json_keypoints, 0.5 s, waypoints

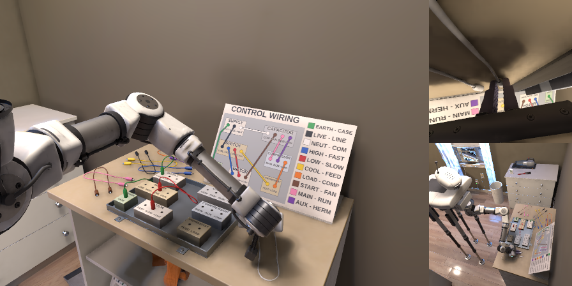R 794 -179 15, 70 30 -64, -40 92 0, 11. Base. Camera 126 -439 560, 78 49 -39, 53 -85 1
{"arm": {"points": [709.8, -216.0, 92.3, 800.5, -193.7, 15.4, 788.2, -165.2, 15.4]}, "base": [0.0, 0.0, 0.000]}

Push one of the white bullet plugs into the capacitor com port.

{"arm": {"points": [713.6, -212.7, 140.0, 798.9, -182.7, 60.5, 789.9, -164.3, 60.5]}, "base": [0.0, -0.1, 0.000]}
